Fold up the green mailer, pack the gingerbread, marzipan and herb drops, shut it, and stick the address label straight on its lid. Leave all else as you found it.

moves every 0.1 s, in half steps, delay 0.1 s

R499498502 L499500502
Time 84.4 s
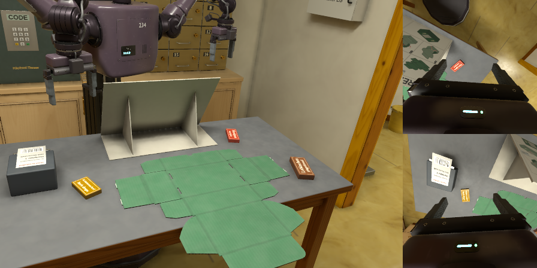C526 R415587464500600500568500574110e349501500 L527577589500600500568500574110e503500660

B503502496
B511509486
B522517472
L508502501 B532525459
B540530449
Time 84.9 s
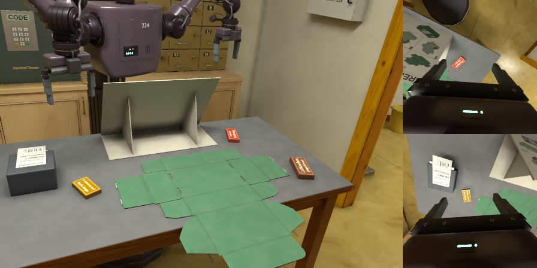C526 R414587464500600500572500569110e352501502 L533576581500600500572500570110e512499656

R506500500 B546534442
B549536438
B548535438
B545533442
B540529449
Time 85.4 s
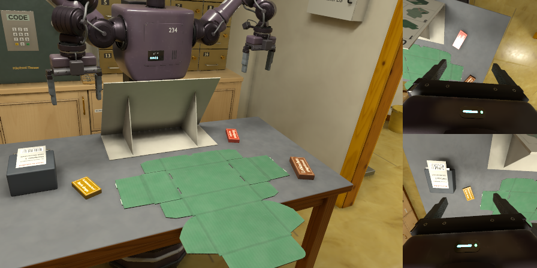C526 R418587461499600500586500551110e364501513 L561577549500600500586500552110e553499628

B532524458
B523517470
B512510484
hold
hold
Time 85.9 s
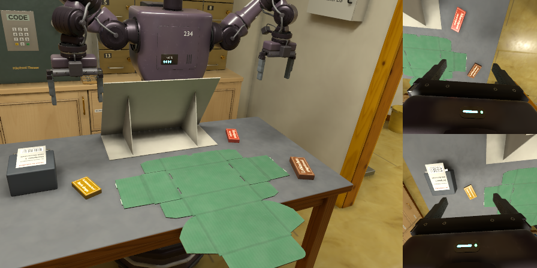C526 R419587460499600500591500541110e372501519 L571577530500600501591500541110e576500606

hold
hold
hold
hold
hold
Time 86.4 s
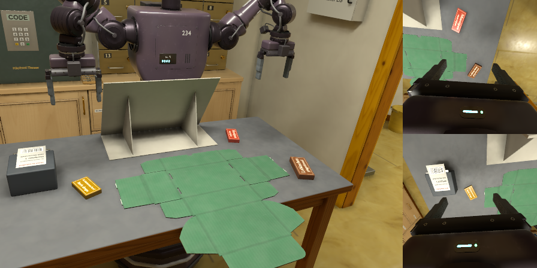C526 R418587460500600501591500541110e372501518 L570577530500600500591500541110e576499606

hold
hold
hold
hold
R500500500501500498500
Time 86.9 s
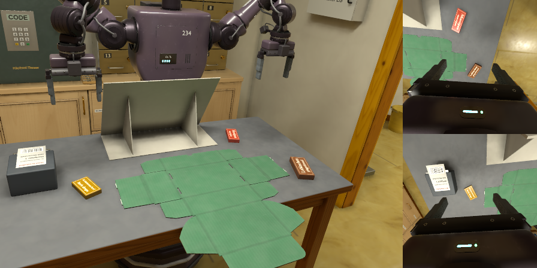C526 R418587460500600500591500541110e372501518 L570577531500600500591500541110e576500606

R497500501500500496500
R496502500499502493500
R494504500499502491500
R493504497499502487500
R495508496500500485500e471534503
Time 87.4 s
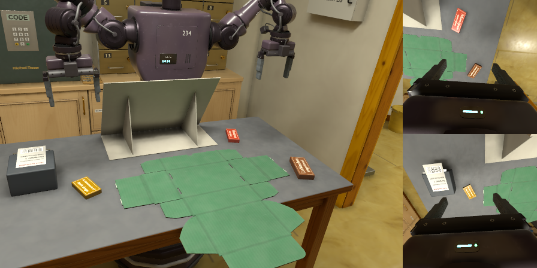C526 R417587460506600500591495540110e370504519 L570577531500600500591500541110e576500606

R497512497501500483500e467542501
R500514496499500480500e469546502
R504518495501498477500e467552501
R512522498502496475500e468558498
R519524497500494474500e471566492
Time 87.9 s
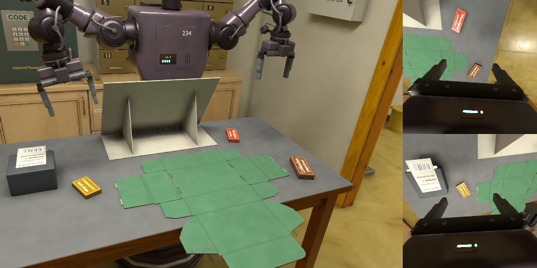C526 R418592458525597501588476541110e361516521 L570577530500600500591500541110e576500606

R528526494500490474500e474570485
R540530497500486474500e479574476
R553532498501484472500e486578470
R564528498500480474500e492578462
R573526502497476475500e506572455
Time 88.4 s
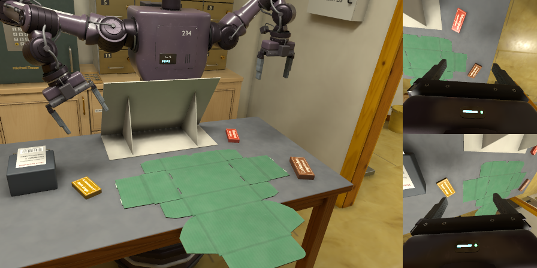C526 R428600456549587507574455550110e354535517 L570577530500600500591500541110e576500606

R583524504497472477500e511566446
R590522507496468479500
R593516510495464481500e532556433
R595514516492462484500e539542432
R596508518489462489500e548524431
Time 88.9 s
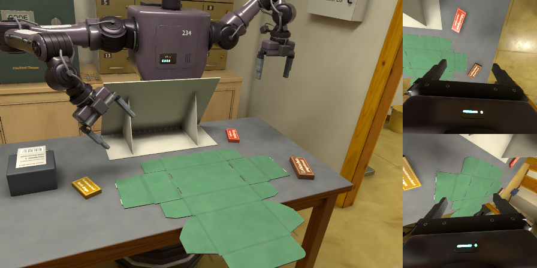C526 R452606458562576522544444570110e359553501 L570577530500600500591500541110e576499606

R593506521487460495500e558512429
R584504522484458498500e562500428
R575506522482458501500e566484434
R565506520481460505500e568472440
R554506516478460506500e569464448
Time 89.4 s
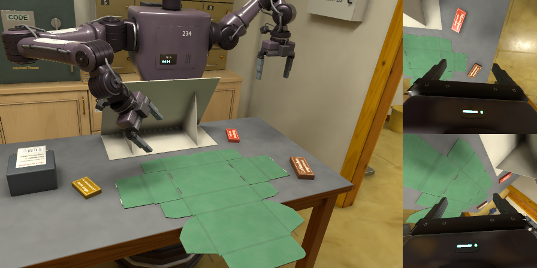C526 R476609463553578534511454588110e375555482 L570577530500600500591500541110e576500606

R542506509476462510500e569456455
R530506501477466514500e567444463
R519506495474468515500e565440473
R509502489473470517500e560440481
R501500481475474518500e557438489
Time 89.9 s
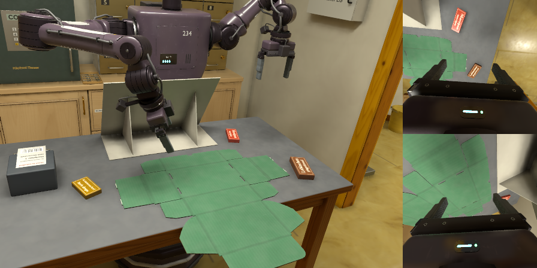C526 R485611463529591528481477595110e396538471 L571577530500600500591500541110e576500606

R495496474475476518500e552440495
R490494472475480518500e549442501
R486490470478484517500e545446506
R485488468480486516500e540452508
R483486469481488514500e535458510
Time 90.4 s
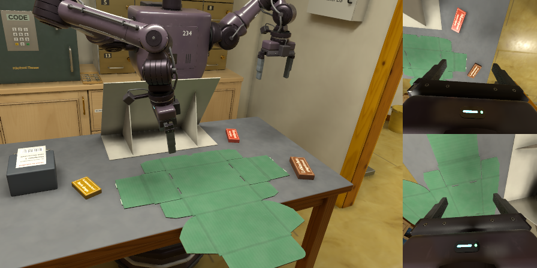C526 R483610455511598513467491594110e406525471 L571577531500600500591500541110e576500606

R483486473484490513500e530464510
R486486477487494510500e524472510
R490488483490496509500e518480508
R491492490493496506500e514488504
R493496495e508492501
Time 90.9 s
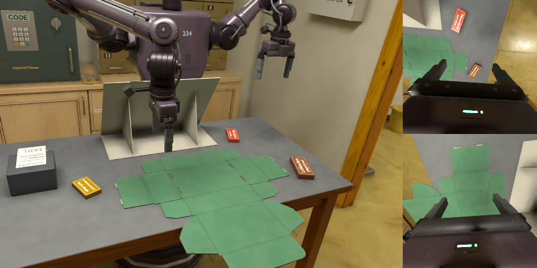C526 R480606449501600501460499592110e412516474 L571577531500600500591500541110e576500606

R496498498497500501500
hold
hold
hold
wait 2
R496498505
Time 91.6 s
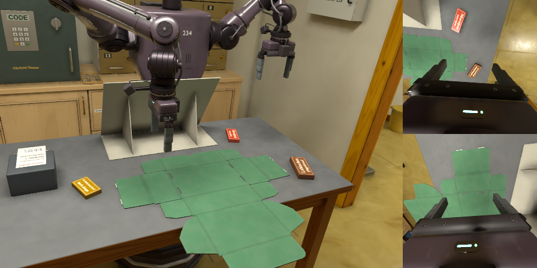C526 R480606448500600500460500592110e413515474 L571577531500600500591500541110e576500606

hold
hold
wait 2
L499498502
L504498502497500501500
L507498503494498504500
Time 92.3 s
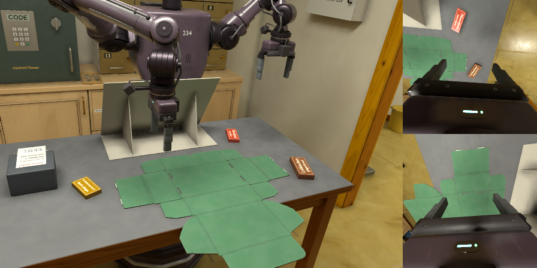C526 R480606448500600500460500592110e413515475 L571577530500600500591500541110e576500606

L510498502493498506500
L514498504492498508500e506516518
L516498502489498511500e507522525
L517500501486498512500e515530528
L517502501484498513500e517538527
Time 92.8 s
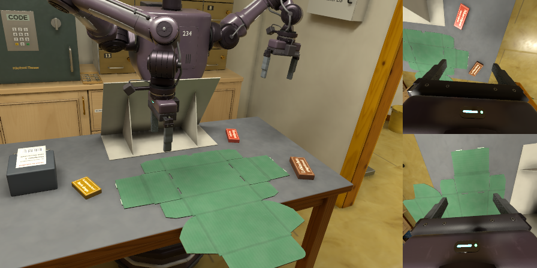C526 R480606448500600500460500592110e413515475 L575576531492599491590511542110e579505612

L518506499483498515500
L517508496482500517500
L513512495482504517500
L509516489482506518500
L501520483479508519500
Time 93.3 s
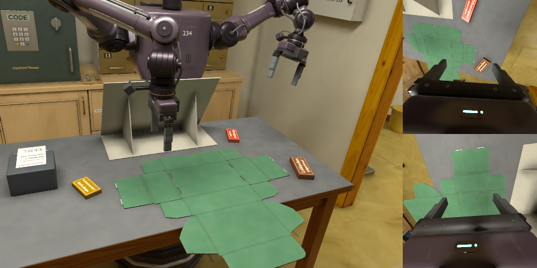C526 R480606448500600500460500592110e413515475 L580580529474593474586534537110e586523622

L495524476479512519500e528572505
L486528470480516518500e532576491
L477530462480518518500e532576481
L466530456478522517500e529576467
L455528451479528515500e533576453
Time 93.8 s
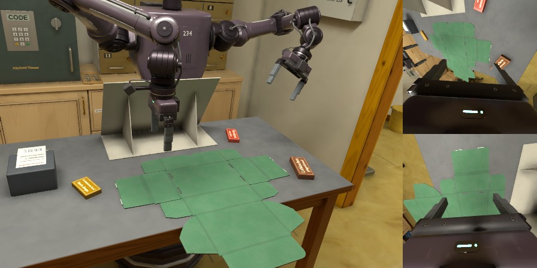C526 R480606448500600500460500592110e413515475 L577587520455581462583553517110e591538621

L444526447480530511500
L437526444482532508500e528558432
L430524443483536504500e525550419
L426520443483538499500e521532413
L424518449485540494500e517516405
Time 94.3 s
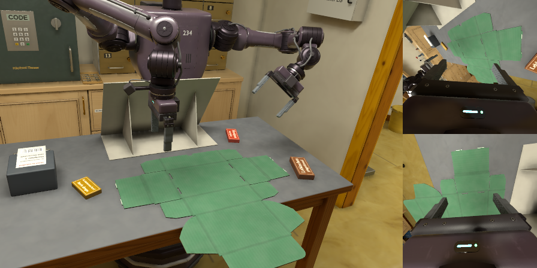C526 R480606448500600500460500592110e413515475 L561594504437570467578560481110e599555605

L423520455487542490500e510504402
L428520459488542486500e505490400
L436522467490540483500e500474407
L445522471489538478500e493466413
L455522477491538475500e488458415
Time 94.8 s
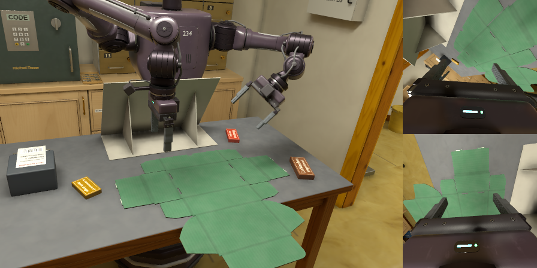C526 R480606448500600500460500592110e413515475 L542601492436575484569547445110e601554580

L469522481493536471500e483446421
L483522482493534469500e476444427
L497520486494530467500e470442436
L510516487496528468500e468438446
L522512488496524468500e466438456
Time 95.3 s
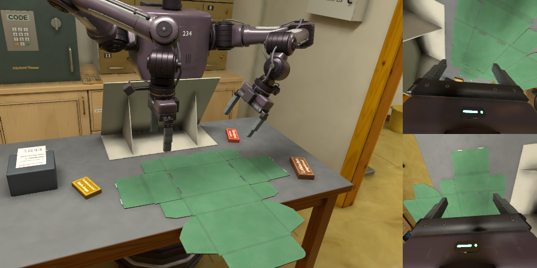C526 R479606448500600500460500592110e412515475 L538607487457590498557525422110e596540560

L531508489496522468500e466444462
L534502490496518468500e465446468
L536498491497516471500e465448475
L539494490497514475500e467456480
L536492491498510478500e470462483
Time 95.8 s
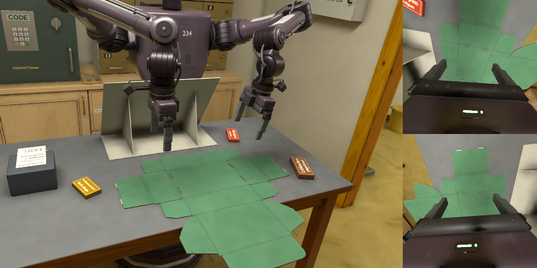C526 R479606448500600500460500592110e412515475 L547608483484599501546508411110e587524551

L533490494499508480500e474468485
L528490496498506484500e479476489
L520492498498504488500e484484491
L511494500499502493500e489492491
L504498502e492496492
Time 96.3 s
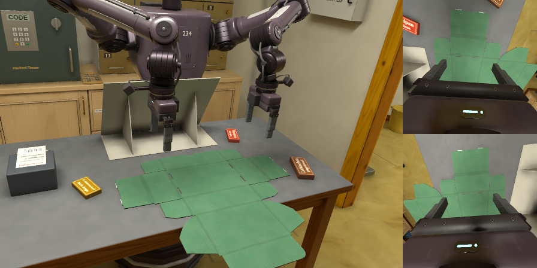C526 R479606448500600500460500592110e412515475 L555606481499600500541501409110e582516549

L501500503501500498500e494500493
L499498502
hold
hold
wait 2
L500498506
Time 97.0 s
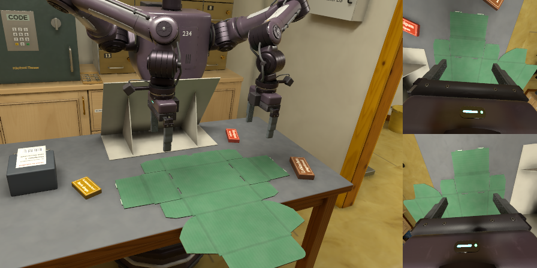C526 R479606448500600500460500592110e412515475 L555606481500600500541500409110e581515549

hold
hold
R499504497500502500460 L503504499500498500460
R499530471500512500460 L520530482499488497460
R499558445499522502460 L543558464499478497460
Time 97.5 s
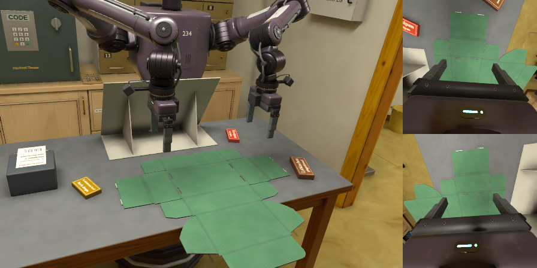C526 R479609446500600500463500593106e414517474 L557609480501600500544500410110e581517547

R500574433498526504460 L553572455502474496500
R500574431497528503460 L555572456502472496460
R500570433497526503460 L554572459500472496460
R498570441497526503460e544564477 L548572462498474495460
R500580459497520501460e541568480 L533580473497482497460e488566460
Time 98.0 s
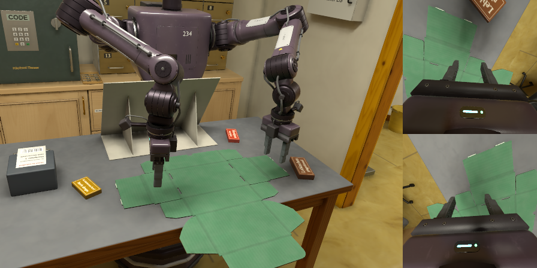C526 R479627428496600499485500599065e423527468 L570627469503600502564499423045e579527538

R501588477497512501460e534568486 L518586483499490497462e490572466
R503570493497504501460e522560489 L507570494e492560477
R500546500498500499470 L500546500498498499500e498546488
R498528504 L498528504
R498518504 L498518504
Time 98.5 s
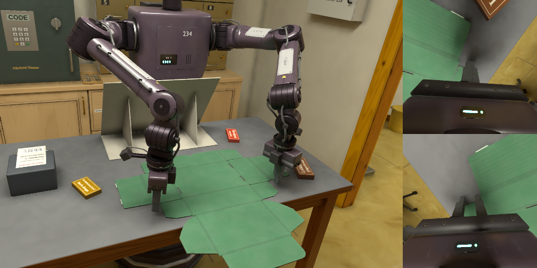C526 R480646423495600499493501600016e429542465 L574645465505600502569498428000e578542532

R499512502 L499512502
R501510503 L497510501
R507506505 L492504499
R513504510 L484504496
R519504512 L481504494
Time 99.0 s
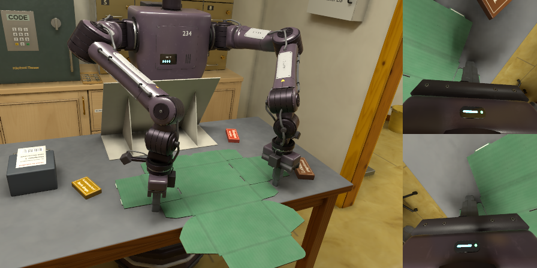C526 R480648424495600498493502600000e430544465 L574648465505600502569498428000e578545531

R518504509 L481504494
R514502508 L488502497
L488502497
R512498507 L488498497
R512496507 L488496497
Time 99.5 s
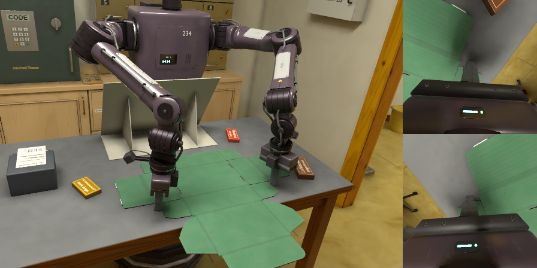C526 R481648424494600498493502600000e431544465 L572648465506600502569497428000e576545530

R512490507 L488490497
R512484507 L488484497
R511486509
R511492509 L487492499
hold
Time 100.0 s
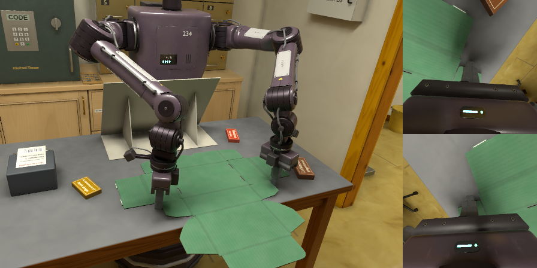C526 R482646424494600497493502600000e431543465 L572646464506600502569497428000e576544530

hold
R514486508 L486486496
R516474509 L481474494
R522466514503500493500 L475466492497502507500
R526464515504498491500 L470464490496504509500
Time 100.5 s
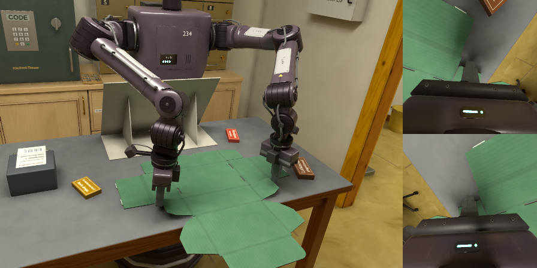C526 R482643424494600498493502600000e431542465 L572643464506600502570497428000e577543530

R532466516505486489500 L464466487495512511500
R538470518506476490500 L461472484495524511500
R543478518504470495500 L459480483499530508500
R548484520502468496500 L450484479498532504500
R554490522501468498500 L447490476499532502500
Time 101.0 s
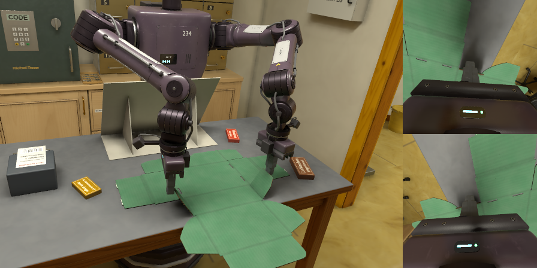C526 R491635428500600500476500597000e432538466 L564634460500600500556500417000e575539530

R555492525500470500500 L445490475500530500500e455492468
R556500527500482500500 L445498477500518500500
R552510526 L446510480
R548526526 L449528483
R543540522e550530510 L457542484
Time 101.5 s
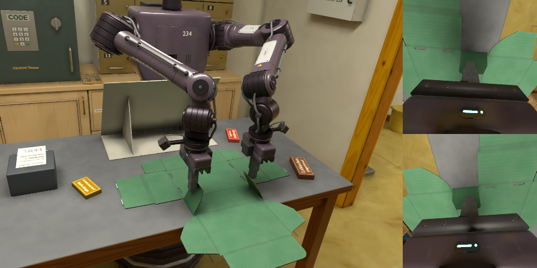C526 R506636434500600500460499592000e443538468 L549635453500600500541500409000e565538523

R529548514e540532508 L472548490
R514548508e524534504 L484546496
R504530506e513522501 L496530500
R498504504 L497506501
R498468504500498500500 L499468502
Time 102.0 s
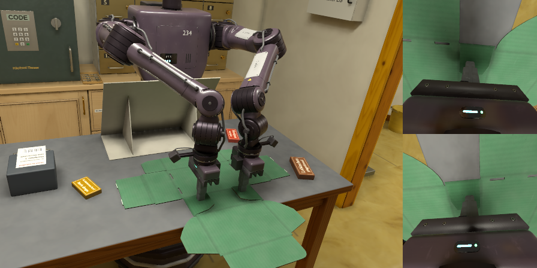C526 R511645436500600500460500592000e451545469 L544645451500600500541500409000e559545518

R497430501 L500430504
R494402500 L504402506
R490400502 L503402508
R493436501 L504438506
R497480501 L501480503
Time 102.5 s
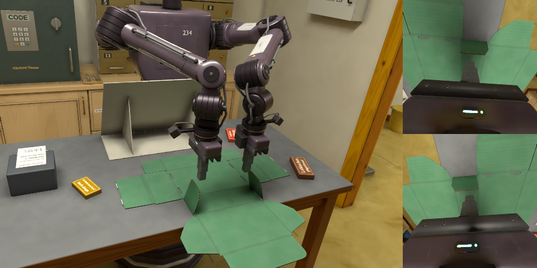C526 R510625436500600500459500591000e447534469 L544625451500600499541499409000e562535521

L501500503
hold
hold
hold
hold
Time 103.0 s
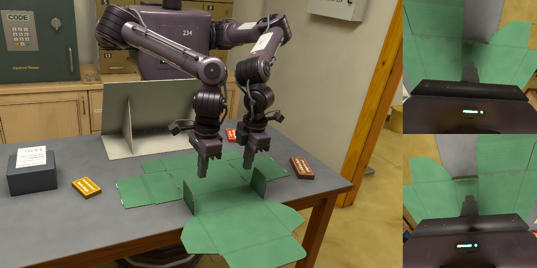C526 R510625436500600500459500591000e447533470 L545625451500600500541500409000e562534522

hold
R498498504
R498498504
hold
hold
R452496512500508500500e456490492 L523494544500494500500
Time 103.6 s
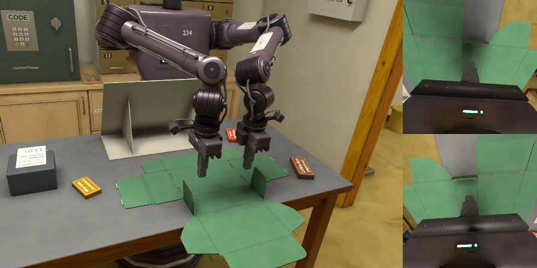C526 R510625436500600500459500591000e447533470 L544625451500600500541500409000e562534522

R407494522500514500500e405482484 L547492585500486500500e578484558
R391490528500516500500 L558490600498484499500e588482575
R393490529500518500500 L556492599500484500500e577490575
R391498522500518500500 L561498594502482501500e566498575
R391506511499518502500 L567506588501482498500
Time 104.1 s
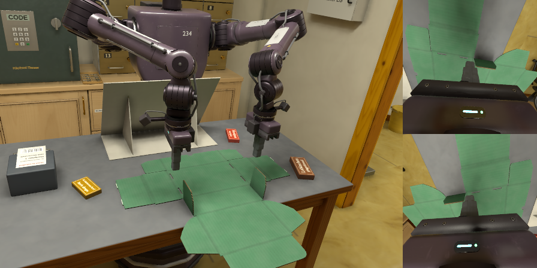C526 R488623441500600500470500596000e423529467 L556623471500600499551499414000e580530538

R392518499500516504500 L576516579502484496500
R394526489500516504500 L581526570503484497500
R394530484498516504500e435514516 L583530567503484497500
R400534487498516506500 L579536565502484494500
R424554490498512504500 L561554551500488494500e517522531
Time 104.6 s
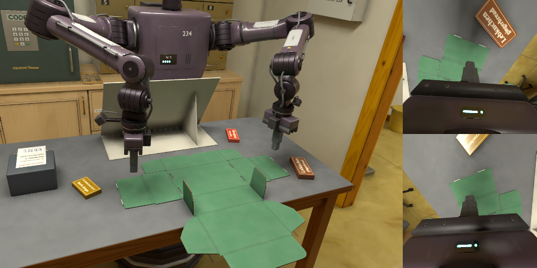C526 R459629440498600499486500599000e398533471 L577629492502600501564499423000e594533558

R450574496498508504500 L540574534502492496500e508528506
R476566496e501536492 L520566515
R494548498e501540492 L505548504500498500500
R499530502e505526493 L499530502e501526492
R498518504 L498518504e503528497
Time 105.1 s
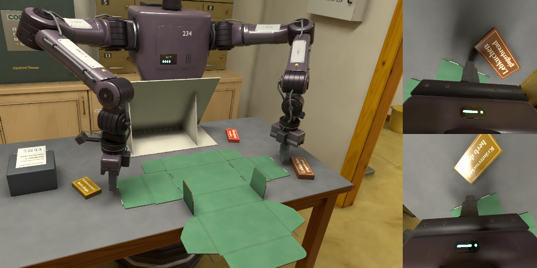C526 R447645438495600499493501600000e393541471 L586645499504600502569498428000e597540562

R500510504 L498512504e500516494
R501508503 L497508501
R507506505 L493504497
R512502507 L485504494
R518502509 L482504492
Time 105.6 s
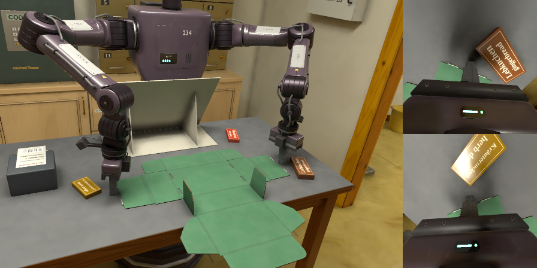C526 R447648438495600498493502600000e394543471 L586648500505600502569498428000e597543562

R516502509501500498500 L482504492
R510502506
R508500506 L487502495
R508498506 L487500495
R508494506 L487496495
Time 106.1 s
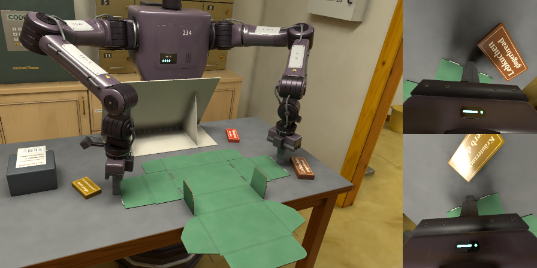C526 R449648439494600498493502600000e396543470 L585648499506600503569498428000e597543560

R508488506 L486490496
R509484504 L488484497
hold
R508492506
L489496495
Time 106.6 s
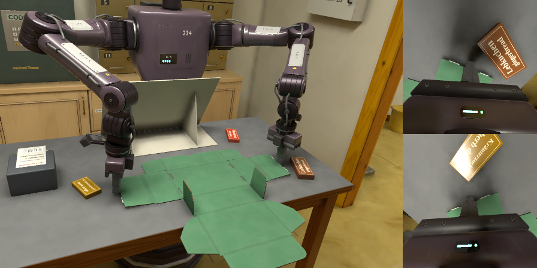C526 R449646439494600498493502600000e395542470 L584646499506600503569498428000e597543561

hold
R509496504 L489494495
R513486505 L487484495
R517472507 L483474493
R521462511500500494500 L478464491496502505500
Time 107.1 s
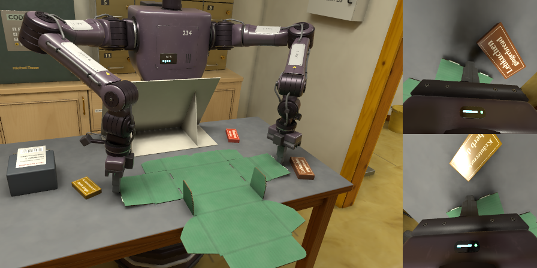C526 R449645439494600498493501600000e395542470 L584645499506600503569498428000e597542561

R527460513504500491500 L472460489496502509500
R534460516505498489500 L467460486495500511500
R540464519505498489500 L461462484495500511500
R544468520 L456468482
R536476517 L463476485
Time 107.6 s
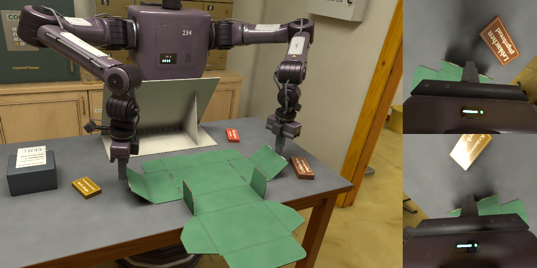C526 R454634441498600499493500600000e394538471 L579634497502600501569499428000e597539562

R498494499 L502494501e500494504
R456510482e473502513 L544510520e511504531
R435510473 L561510530e514506540
R438502477 L557504530e510506532
R462500488 L535500519e506502518
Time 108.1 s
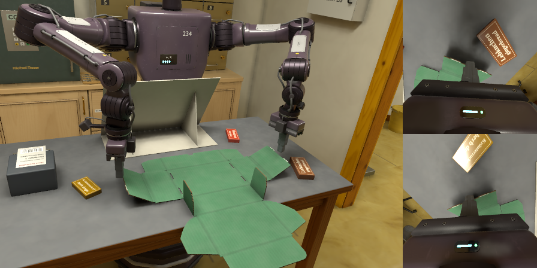C526 R450633439500600501493499600000e390538474 L584633498500600500569500428000e598539567

hold
R500500500
hold
L499498502
hold
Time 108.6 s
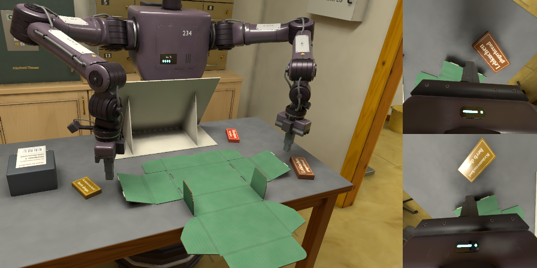C526 R445634437500600501493499600000e387538475 L588634500500600500569500428000e599539569

R490488528499500502500 L485488526
R478470573498500506500 L460470566502500494500
R480464606495500507500 L435464588501500492500
R496472620496500505500 L415472584500500494500e501492533
R525492612 L401494556
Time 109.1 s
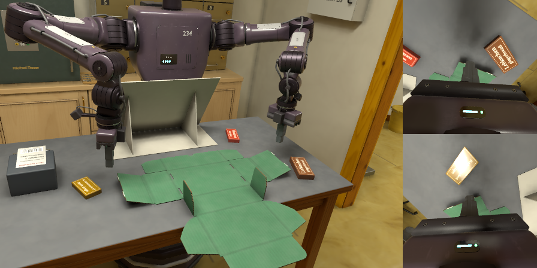C526 R443629450497600498493501600000e380538480 L580629511503600501569498428000e600539578

R556514595501502503500e550486469 L394514521503500499500
R571542568e574492451 L403542494
R566572538e582512449 L429574479
R546580519e564526461 L456580480
R520562510e537524479 L480560492
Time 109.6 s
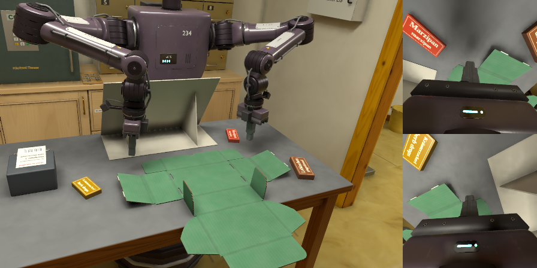C526 R456636472495600498493502600000e392538472 L555636516505600502569497428000e597538565

R502538505 L493538501
R498524504 L498524504
R499516502 L501516503
R500512500 L500512500
R504508502 L496508498
